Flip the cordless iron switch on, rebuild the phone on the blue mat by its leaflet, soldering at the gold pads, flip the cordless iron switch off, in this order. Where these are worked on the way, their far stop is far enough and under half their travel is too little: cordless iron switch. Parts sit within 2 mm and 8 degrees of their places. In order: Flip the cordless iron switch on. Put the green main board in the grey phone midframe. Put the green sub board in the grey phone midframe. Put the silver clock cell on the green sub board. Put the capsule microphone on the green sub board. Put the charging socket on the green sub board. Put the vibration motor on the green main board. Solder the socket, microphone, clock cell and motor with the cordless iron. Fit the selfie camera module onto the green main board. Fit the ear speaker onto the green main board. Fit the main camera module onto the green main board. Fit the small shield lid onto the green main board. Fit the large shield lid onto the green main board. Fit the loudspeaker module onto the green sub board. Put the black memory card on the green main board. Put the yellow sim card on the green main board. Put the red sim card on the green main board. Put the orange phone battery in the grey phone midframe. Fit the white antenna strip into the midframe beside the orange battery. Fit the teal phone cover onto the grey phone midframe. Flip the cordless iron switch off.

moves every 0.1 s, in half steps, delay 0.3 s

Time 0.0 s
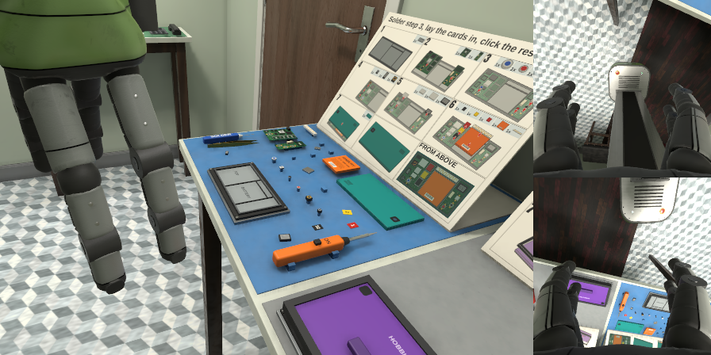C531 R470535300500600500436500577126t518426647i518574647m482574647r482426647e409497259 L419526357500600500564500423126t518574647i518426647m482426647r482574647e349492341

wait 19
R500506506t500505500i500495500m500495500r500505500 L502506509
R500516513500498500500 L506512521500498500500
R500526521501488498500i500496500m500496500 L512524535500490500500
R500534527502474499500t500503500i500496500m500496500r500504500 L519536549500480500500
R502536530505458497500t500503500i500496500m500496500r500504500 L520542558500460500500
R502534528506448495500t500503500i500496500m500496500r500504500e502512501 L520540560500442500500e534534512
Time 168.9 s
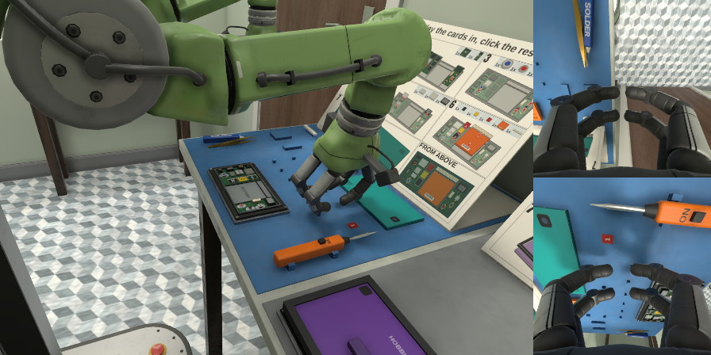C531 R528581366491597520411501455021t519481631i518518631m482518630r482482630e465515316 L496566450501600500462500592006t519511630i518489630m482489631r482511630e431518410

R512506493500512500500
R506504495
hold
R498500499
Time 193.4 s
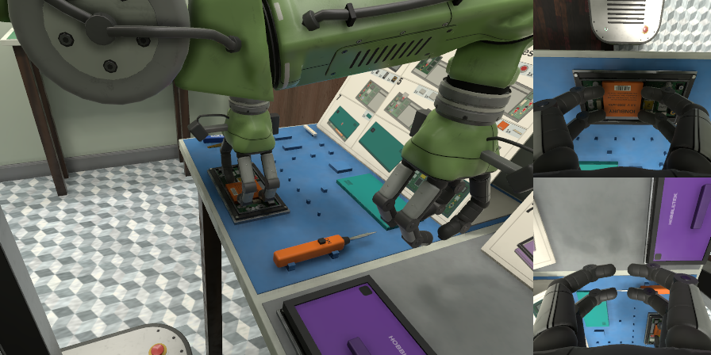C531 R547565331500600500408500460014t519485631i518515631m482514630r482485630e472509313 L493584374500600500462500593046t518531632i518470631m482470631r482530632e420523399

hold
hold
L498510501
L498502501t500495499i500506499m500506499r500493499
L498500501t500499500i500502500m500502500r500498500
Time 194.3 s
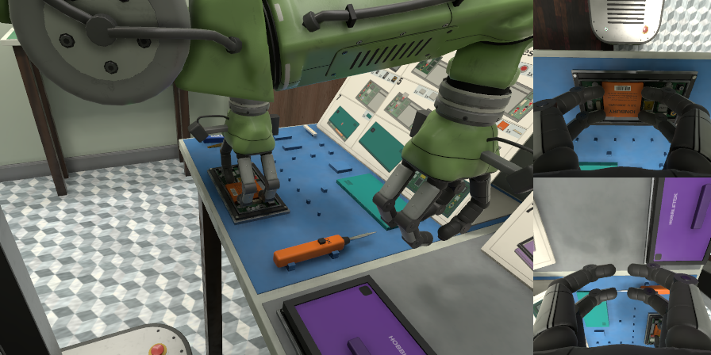C531 R547566331500600500408500460014t519485631i518515631m482514630r482485630e472509313 L493584374500600500462500593046t518531631i518470631m482470630r482531631e420523399

L525484556502532501500t500493498i500510497m500510497r500489497
L537490578504550501500t500496500i500503501m500503501r500497501
L547492593504562499500t500493501i500506502m500506502r500495502
L549494600504568499500t500490501i500509502m500509502r500491502
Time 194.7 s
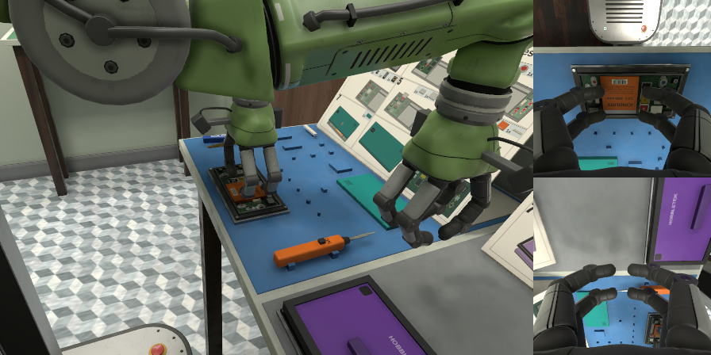C531 R547565330500600500408500460014t519485631i518515631m482514630r482485630e472509313 L495581377500600500467500594044t518531631i518471630m482471630r482529630e421523399

L549496602504568499500t500490500i500505501m500506501r500493501
L549498602507568498500t500492500i500505500m500505500r500494500
L551498603505570497500t500499500i500503500m500503500r500497500
L549498600505570497500t500499500
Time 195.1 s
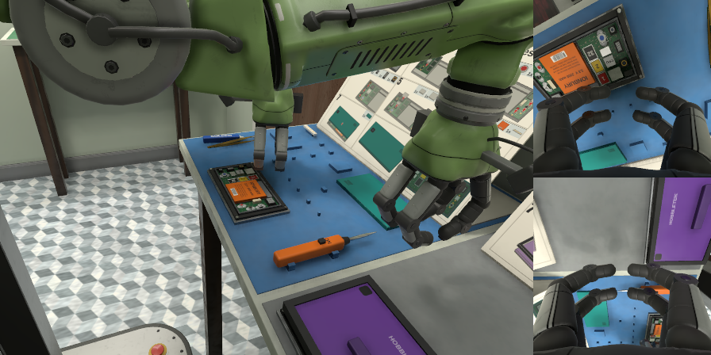C531 R547566330500600500408500460014t519485631i518515631m482514630r482485630e472509313 L503580393500600501501499600031t518524631i518478631m482477630r482523631e427522400

L549498600506570495500t500502499i500502499m500502499r500497499
L547500600506570495500t500498498i500506497m500506497r500494497
L546502597506568495500t500500499i500501499m500501499r500499499
L541502585504558495500t500497499i500504499m500504499r500497498
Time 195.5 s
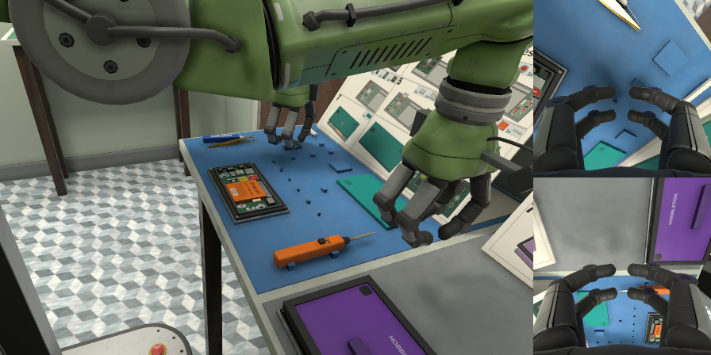C531 R547565330500600500408500460014t519485631i518515631m482514630r482485630e472509313 L513579414502600503549496587016t518516631i518484631m482484631r482516631e437519404

L532504568503544497500t500499501i500497502m500497502r500503502
L519510541503524497500r500503501
L509514519i500497501
L501510504501502498500r500501500
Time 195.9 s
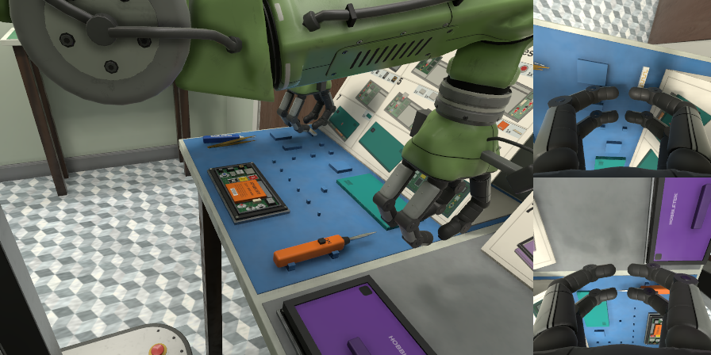C531 R547566331500600500408500460014t519485631i518515631m482514630r482485630e472509313 L525580437507600503587493549012t518515630i518488629m482488629r482512629e447515411

hold
hold
hold
L499506502
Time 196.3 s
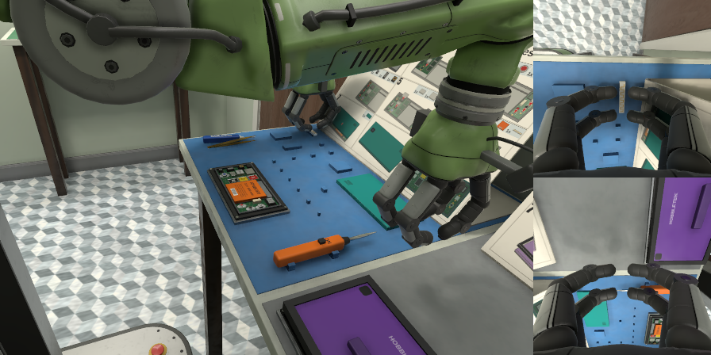C531 R547566331500600500408500460014t519485631i518515631m482514630r482485630e472509313 L528583443508600503592492539013t518515631i518485631m482485631r482515630e451514414

L499512504
L499510502502500501500
L498506499
hold
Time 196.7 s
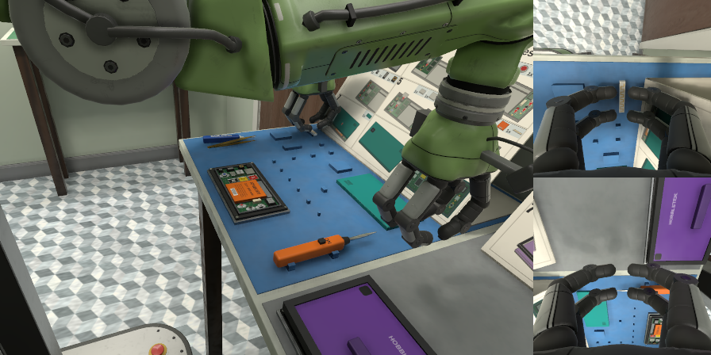C531 R547566331500600500408500460014t519485631i518515631m482514630r482485630e472509313 L528583443508600503592491539014t518515631i518485631m482485631r482515630e451514414

hold
Lt500497500i500503500m500503500r500497500
Lt500495500i500505500m500505500r500495500
L498500499t500495500m500505500
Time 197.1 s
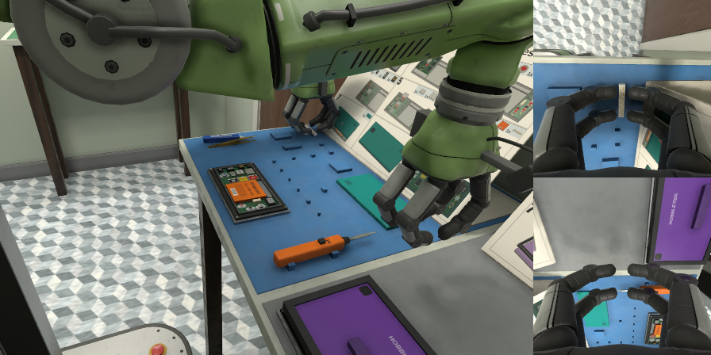C531 R547566331500600500408500460014t519485631i518515631m482514630r482485630e472509313 L528585443508600504592491539014t518515631i518485631m482485631r482515630e451514414

Lt500496500i500505500m500505500r500495500
Lt500496500i500505500m500505500r500495500
Lt500501500i500501500m500501500r500499500
Lt500498497i500506496m500506496r500495496
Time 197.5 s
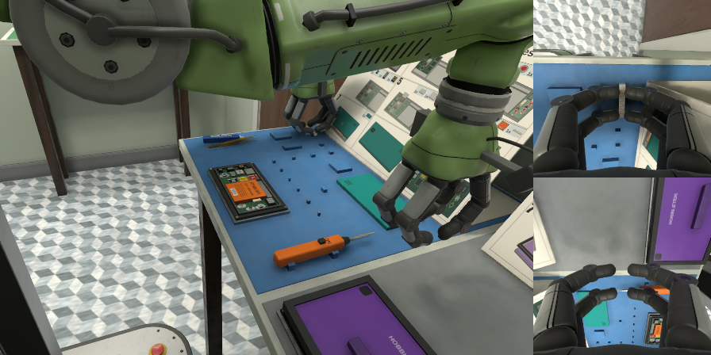C531 R547566331500600500408500460014t519485631i518515631m482514630r482485630e472509313 L528585443508600504592491539004t518510631i518490631m482490631r482510630e451514414

hold
Li500505497
Lr500493496
Lt500496498i500506497m500507496r500492496
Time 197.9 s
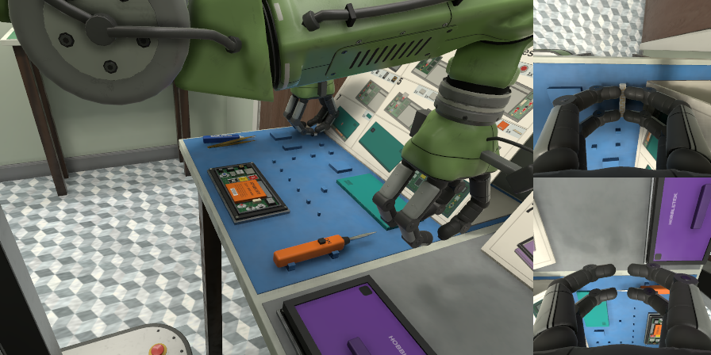C531 R547566331500600500408500460014t519485631i518515631m482514630r482485630e472509313 L528585443508600504592491539003t518510630i518491631m482491631r482510631e451514414

Lt500495497i500507496r500492495
Lm500508495r500491495
Li500508495m500509494r500490494
L498492499t500494497i500509495m500510494r500489494
L496486493t500493496i500510494m500511493r500488493
L486486471
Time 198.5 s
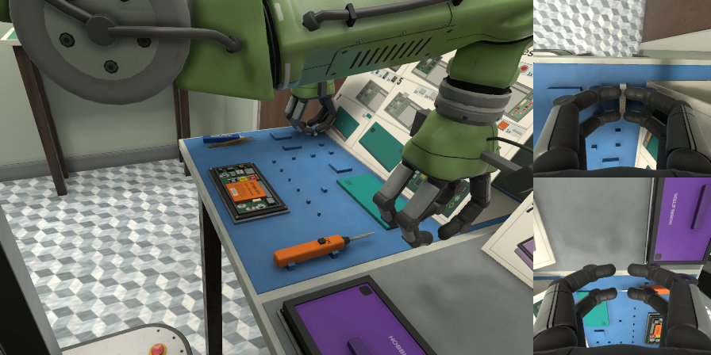C531 R547566331500600500408500460014t519485631i518515631m482514630r482485630e472509313 L528585443508600504592491539003t518510630i518491630m482491631r482510631e451514414

L474490446t500492495i500512493m500512492r500487492
L464494418i500512492m500513492r500486491
L457496399
L452498388t500491494i500514491m500515491r500484490
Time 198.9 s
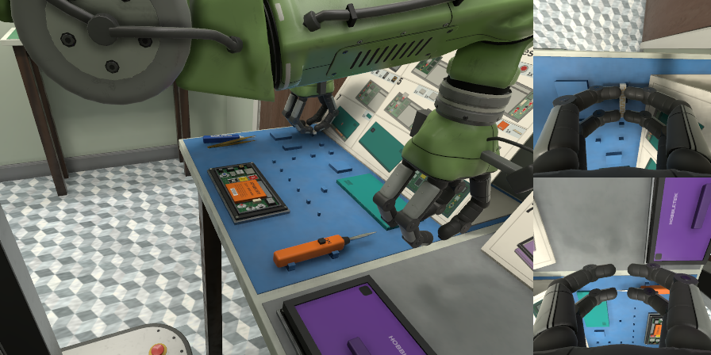C531 R547566331500600500408500460014t519485631i518515631m482514630r482485630e472509313 L526583439508600504592491539003t518510630i518491630m482491631r482510631e449515412

L451500383
L451500383t500490493i500515490m500516489r500483489
L451500383i500516490m500517489r500482488
L451500383t500489492i500517489m500518488r500482487
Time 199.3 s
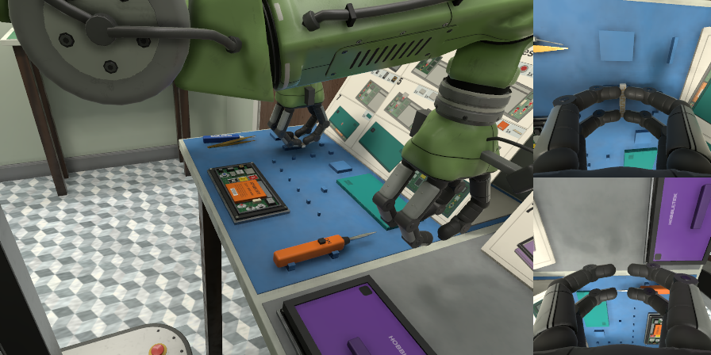C531 R547565330500600500408500460014t519485631i518515631m482514630r482485630e472509313 L517582418508600505592491539003t518510630i518491630m482491631r482510631e437519404

L453502386
L458500402t500488492i500518488m500519487r500480486
L465500421
L474502446
